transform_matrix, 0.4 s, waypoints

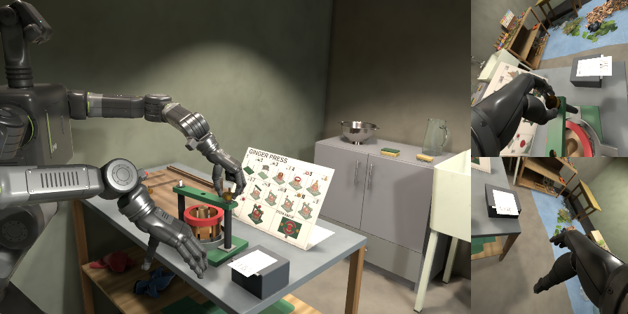R 402 -404 990, 0 0 -100, 99 -17 0, 96, tips 15 -12 123, 21 106 124, 4 106 125, -13 107 122, -28 104 102. L 554 -56 1007, 0 0 -100, -96 29 1, 25, tips 15 -27 124, 24 -68 125, 6 -67 125, -9 -40 61, -21 -39 55. Base. Camera 435 -1117 1434, 13 95 -28, 99 -13 1
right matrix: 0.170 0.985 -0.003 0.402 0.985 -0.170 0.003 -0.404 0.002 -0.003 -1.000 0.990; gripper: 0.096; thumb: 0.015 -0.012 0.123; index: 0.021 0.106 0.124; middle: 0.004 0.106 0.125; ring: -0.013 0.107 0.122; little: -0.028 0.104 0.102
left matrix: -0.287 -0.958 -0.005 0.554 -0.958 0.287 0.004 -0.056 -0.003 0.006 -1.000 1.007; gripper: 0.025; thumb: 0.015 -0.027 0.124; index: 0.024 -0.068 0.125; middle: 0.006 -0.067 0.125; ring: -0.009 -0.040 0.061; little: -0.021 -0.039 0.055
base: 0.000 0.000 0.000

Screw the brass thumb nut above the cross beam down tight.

right matrix: 0.170 0.985 -0.003 0.402 0.985 -0.170 0.003 -0.404 0.003 -0.004 -1.000 0.990
left matrix: -0.783 -0.622 0.003 0.554 -0.622 0.783 0.000 -0.057 -0.003 -0.002 -1.000 1.008; gripper: 0.010; thumb: 0.017 -0.047 0.118; index: 0.023 -0.057 0.122; middle: 0.006 -0.058 0.122; ring: -0.010 -0.041 0.057; little: -0.021 -0.040 0.053
